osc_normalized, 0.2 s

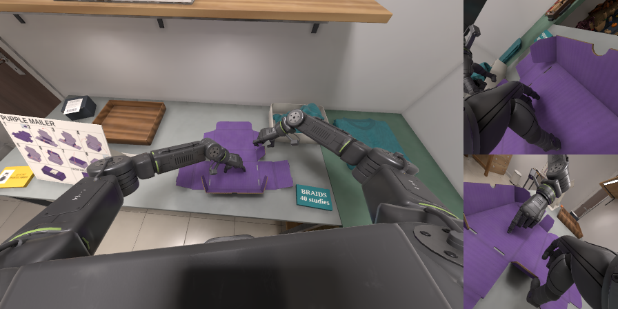R 527 -192 68, 2 7 -100, 14 99 8, 24, tips 13 13 90, 14 62 91, 5 37 62, -8 34 55, -18 33 50. L 442 -54 13, 0 0 -100, 2 100 0, 53, tips 13 5 104, 13 -85 105, 5 -37 63, -8 -34 56, -18 -33 50. Base. Head -6 57. Camera 121 -8 662, 54 -5 -84, -10 -100 0

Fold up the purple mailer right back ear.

[0.005, 0.023, -0.057, -0.014, -0.001, 0.012, 0.54, 0.006, 0.028, -0.001, 0.008, -0.023, -0.003, 0.000, -0.006, 0.006, 0.000, 0.000, 0.000, 0.000, 0.000, 0.000, 0.000, 0.000, 0.000, 0.000, 0.000, 0.000, 0.06, 0.000, 0.000, 0.000, 0.000, 0.000, 0.000, 0.000, 0.000, 0.000, 0.000, 0.000, 0.000, 0.000, 0.000, 0.000, 0.000, 0.000, 0.000, 0.000, 0.000]
